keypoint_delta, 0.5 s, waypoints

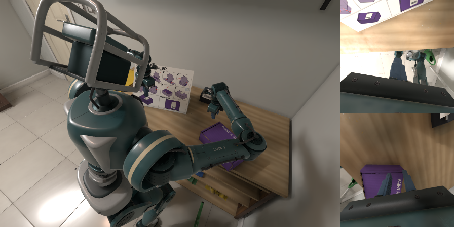R 278 625 621, 18 97 16, 62 -24 75, 30. L -122 540 690, -1 100 0, 68 1 -73, 0. Base. Camera 776, 2 71 71, 100 -3 0

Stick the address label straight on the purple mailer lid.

R454535552581434638554376609 L500500500503500497497500504 B500500500
